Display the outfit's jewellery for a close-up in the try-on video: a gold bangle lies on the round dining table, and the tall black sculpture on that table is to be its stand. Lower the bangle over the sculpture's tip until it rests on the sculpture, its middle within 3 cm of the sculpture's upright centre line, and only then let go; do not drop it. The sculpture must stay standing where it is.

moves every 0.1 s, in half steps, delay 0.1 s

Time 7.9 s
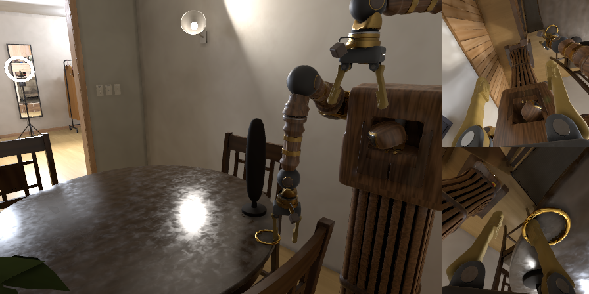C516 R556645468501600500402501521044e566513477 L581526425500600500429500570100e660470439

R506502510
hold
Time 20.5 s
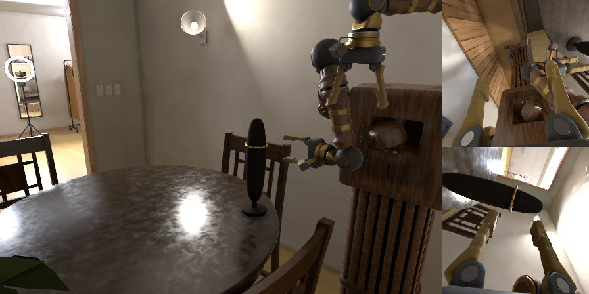C516 R556571491437509577495400507060e582495476 L581526425500600500429500570100e660470439

hold
hold
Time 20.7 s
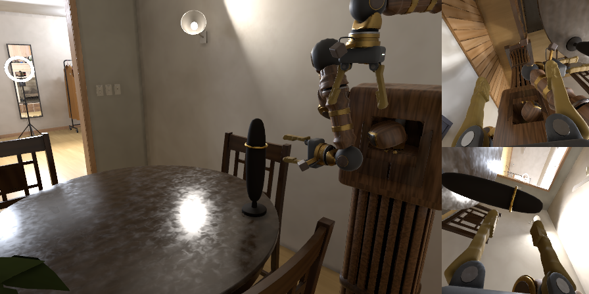C516 R556571491437509577495400507060e582495476 L581526425500600500429500570100e660470439

hold
hold
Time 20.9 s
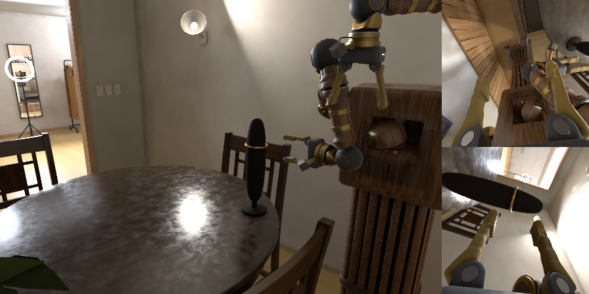C516 R556571491437509577495400507060e582495476 L581526425500600500429500570100e660470439

done
